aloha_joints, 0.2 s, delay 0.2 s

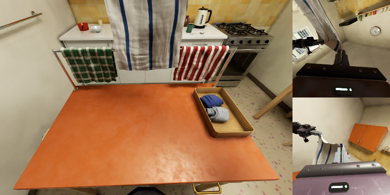R joints 109 44 -58 75 -36 21 71, 634 -112 1533, 57 81 14, 71 -57 41, 2. L joints 116 49 -71 76 -29 26 78, 633 135 1532, 57 -81 14, 71 57 41, 2. Torso joints 700. Base. Head 0 46. Camera 137 0 1412, 69 0 -72, 0 -100 0
[2.021, 0.860, -1.232, 1.333, -0.499, 0.448, 1.355, 0.02, 1.905, 0.776, -1.021, 1.316, -0.637, 0.358, 1.247, 0.02, 0.700, 0.000, 0.000, 0.000, 0.000, 0.800]

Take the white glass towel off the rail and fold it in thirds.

[2.019, 0.860, -1.232, 1.333, -0.498, 0.448, 1.355, 0.00, 1.904, 0.776, -1.021, 1.316, -0.636, 0.357, 1.248, 0.00, 0.700, 0.000, 0.000, 0.000, 0.000, 0.800]
